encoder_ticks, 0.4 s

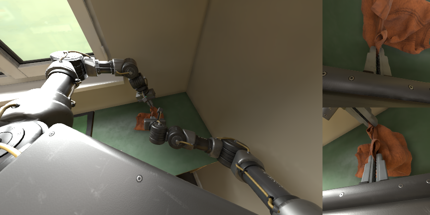R joints 46 -5 -91 101 -3 -78 82, 418 207 144, 62 46 -64, 47 -87 -17, 4. L joints 81 47 -98 101 -60 0 -14, 515 260 134, 6 -31 -95, -40 87 -30, 4. Torso joints 825. Base. Head 22 53. Camera 119 29 712, 56 23 -80, 38 -93 0
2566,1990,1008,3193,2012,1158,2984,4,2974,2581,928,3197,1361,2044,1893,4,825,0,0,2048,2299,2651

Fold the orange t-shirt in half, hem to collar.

2562,1986,964,3122,2038,1361,3050,1,2955,2612,900,3178,1356,2042,1830,2,825,0,0,2048,2297,2651
